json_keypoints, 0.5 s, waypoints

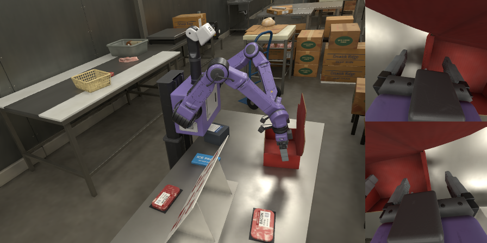R 536 -156 96, 21 3 -98, 12 -99 0, 94. L 522 86 38, 32 4 -95, 12 -99 0, 94. Base. Camera 572 -1236 883, -40 77 -49, 91 40 -12
{"right": {"points": [511.3, -159.5, 213.6, 529.1, -99.7, 96.3, 543.2, -212.9, 96.2]}, "left": {"points": [483.5, 81.4, 151.3, 529.2, 29.4, 37.9, 515.7, 142.6, 37.9]}, "base": [0.0, 0.0, 0.000]}

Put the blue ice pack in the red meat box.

{"right": {"points": [427.6, -85.1, 249.4, 438.6, -26.6, 130.6, 452.7, -139.8, 131.0]}, "left": {"points": [489.1, 77.7, 250.0, 512.6, 22.6, 131.4, 498.8, 135.7, 130.8]}, "base": [-0.1, 0.0, 0.000]}
